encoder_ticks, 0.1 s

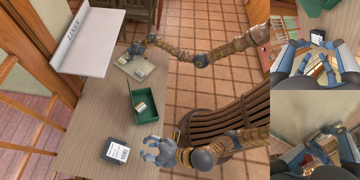R joints 5 29 27 67 11 -60 -39, 878 -480 23, 66 2 -75, 75 3 66, 0, tips 0 33 117, 49 1 180, 0 -7 151, -50 0 180. L joints -41 8 64 133 19 -96 17, 648 335 257, 71 -13 -69, -61 -61 -51, 50, tips 0 35 179, 34 0 179, 0 -34 179, -34 0 179. Torso joints 498. Base. Camera 673 439 1079, 9 -47 -88, -99 -13 -3
2108,2380,2360,2815,2176,1371,1610,0,0,33,117,49,1,180,0,-7,151,-50,0,180,1583,2139,2781,3559,2259,954,2247,50,0,35,179,34,0,179,0,-34,179,-34,0,179,498,0,0,2048

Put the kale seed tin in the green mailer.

2107,2381,2359,2823,2174,1362,1614,0,0,34,119,37,1,176,0,-13,146,-37,-1,176,1583,2138,2781,3559,2260,954,2247,50,0,35,179,35,0,179,0,-35,179,-35,0,179,498,0,0,2048
